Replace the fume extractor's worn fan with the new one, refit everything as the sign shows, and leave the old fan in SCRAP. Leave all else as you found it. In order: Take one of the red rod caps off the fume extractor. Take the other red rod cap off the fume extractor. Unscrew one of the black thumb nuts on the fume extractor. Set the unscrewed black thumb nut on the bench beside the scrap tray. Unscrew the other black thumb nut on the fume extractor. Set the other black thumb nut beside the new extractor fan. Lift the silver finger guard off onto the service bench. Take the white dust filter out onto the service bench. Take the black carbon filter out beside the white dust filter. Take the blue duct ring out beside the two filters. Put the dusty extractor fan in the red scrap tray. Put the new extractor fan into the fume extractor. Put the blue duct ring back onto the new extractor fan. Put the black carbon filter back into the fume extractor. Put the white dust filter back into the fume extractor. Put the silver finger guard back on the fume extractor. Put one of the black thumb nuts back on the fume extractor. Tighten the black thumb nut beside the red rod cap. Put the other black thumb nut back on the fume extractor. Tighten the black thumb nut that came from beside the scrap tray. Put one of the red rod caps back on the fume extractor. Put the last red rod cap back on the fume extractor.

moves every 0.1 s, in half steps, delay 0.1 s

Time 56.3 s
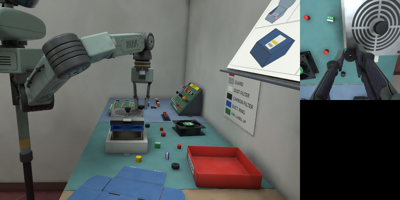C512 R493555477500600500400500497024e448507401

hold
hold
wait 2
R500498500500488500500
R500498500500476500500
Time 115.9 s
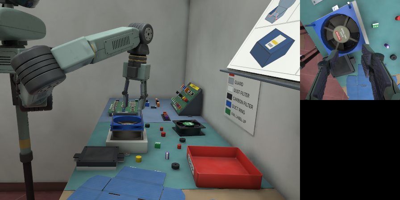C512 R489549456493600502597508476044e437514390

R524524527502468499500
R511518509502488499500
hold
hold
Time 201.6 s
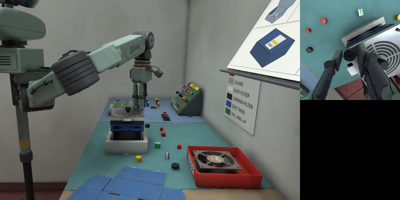C512 R493554477500600500468500405032e453517400

R500500500500388500500e497496500
R500500500500388500500e497494500
R500500500500388500500e500500500
R500500500500388500500e502504499
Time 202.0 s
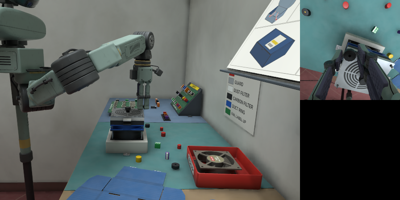C512 R493554477500600500547500412032e453517400

R500500500500386500500e503506500
R500500500500388500500e497496500
R500500500500388500500e499500498
R500500500500388500500e499498498
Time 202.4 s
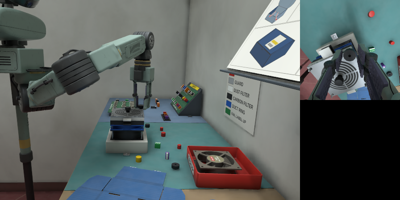C512 R493554477500600500597500475032e453517400

R500500500500390500500e497496500
R500500500500390500500e500502500
R500500500500388500500e502506499
R500500500500388500500e503504500
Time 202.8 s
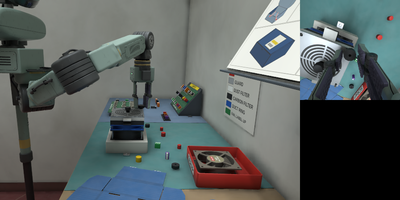C512 R493554477500600500585500553032e453517400

R500500500500388500500e497494500
R500500500500388500500e500498500
R500500500500386500500e499500498
R500500500500388500500e503506500
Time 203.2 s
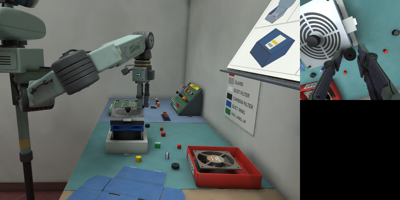C512 R493554477500600500520500598032e453517400

R500500500500390500500e500502500
R500500500500388500500
R500500500500404500485e508514501
R500500500500478500500
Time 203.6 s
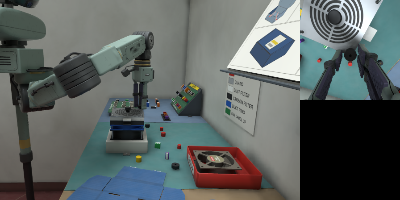C512 R493554477500600500443500582032e454519400

R500500500500562500500e477458499
R498500501500602500500
R500500500500612500500
R500500500500612500500e481464504
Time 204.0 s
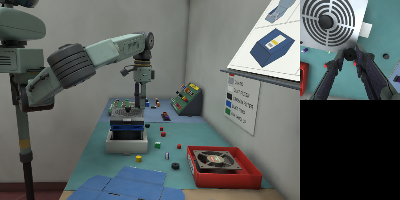C512 R493554477500600500481500598024e451513400

R500500500500612500492e490480503
R501500502500612500500e498496501
R501500502500610500500e506508501
R501500502500612500500e503502500
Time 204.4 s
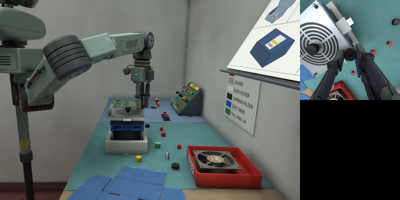C512 R493554477500600500559500581024e448508400

R501500502500614500500e504504499
R503498500500614500500e500498500
R503498500500614500500e500500500
R503498500500610500500e501502502
